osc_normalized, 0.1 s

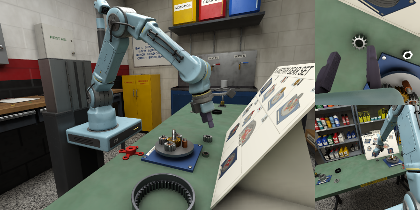R 635 -67 76, 26 16 -95, 53 -85 0, 46. Camera 698 -627 256, -42 88 -20, 90 42 -3

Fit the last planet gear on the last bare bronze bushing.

[0.003, 0.000, -0.030, 0.000, 0.000, 0.000, -0.29]
